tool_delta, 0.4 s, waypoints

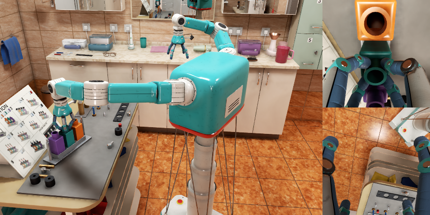R 106 548 1760, 0 100 0, -59 0 -81, 126, tips 0 -73 123, 72 0 123, 0 72 123, -72 0 123. L -461 728 1174, 0 100 0, 95 0 31, 26, tips 0 18 123, 20 0 123, 0 -21 123, -20 0 123. Base. Camera 868, 0 47 88, 100 0 0

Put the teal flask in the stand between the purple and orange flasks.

R499500500 L500500502500500500517t500512499i511500500m500490500r491500500 B500500500
